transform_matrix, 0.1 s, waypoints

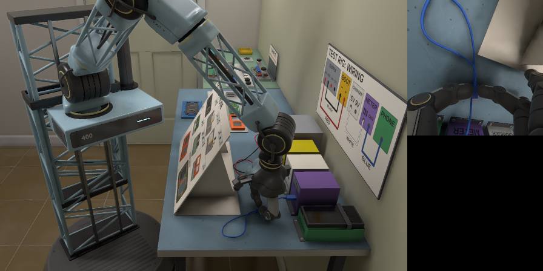R 659 257 12, -15 7 -99, -94 30 17, 6, tips 0 -15 158, 30 100 174, 0 14 160, -30 100 174. Base. Camera 1170 -339 683, -70 53 -49, 60 80 1
matrix: -0.306 -0.940 -0.153 0.659 -0.952 0.298 0.073 0.257 -0.023 0.168 -0.985 0.012; gripper: 0.006; thumb: 0.000 -0.015 0.158; index: 0.030 0.100 0.174; middle: 0.000 0.014 0.160; ring: -0.030 0.100 0.174
base: 0.000 0.000 0.000

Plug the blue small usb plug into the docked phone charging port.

matrix: -0.306 -0.940 -0.153 0.659 -0.952 0.298 0.073 0.257 -0.023 0.168 -0.986 0.007; gripper: 0.000; thumb: 0.000 -0.014 0.156; index: 0.030 0.101 0.174; middle: 0.000 0.010 0.158; ring: -0.030 0.101 0.174
base: 0.000 0.000 -0.001
